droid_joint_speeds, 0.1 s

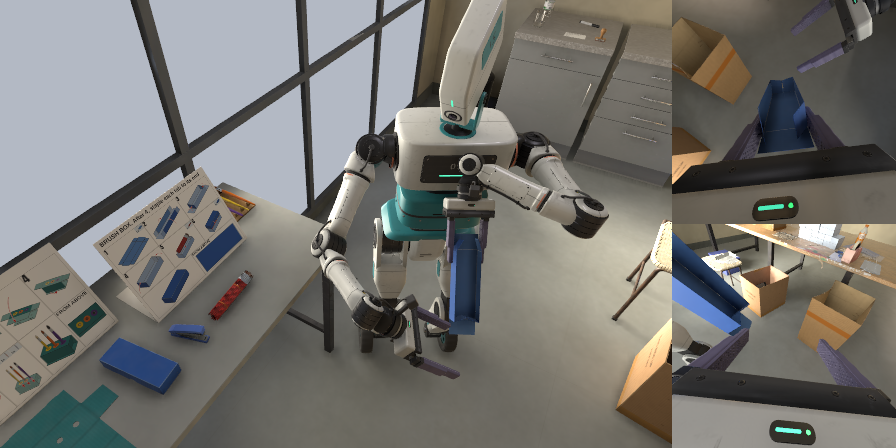R joints 47 26 -32 74 -88 81 -63, 560 -65 932, 4 83 -56, 100 -5 0, 128. L joints 91 8 -79 135 -111 115 117, 336 11 1025, 56 -3 -83, -4 -100 0, 72. Torso joints 363. Base. Camera 1135 -363 1919, -73 1 -69, 2 100 0

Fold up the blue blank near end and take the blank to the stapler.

[-0.01, 0.01, 0.00, 0.01, 0.00, 0.00, 0.00, 0.00, 0.00, -0.01, 0.00, 0.00, 0.00, 0.01, 0.01, 0.50, 0.000, 0.096, -0.002, 0.43]
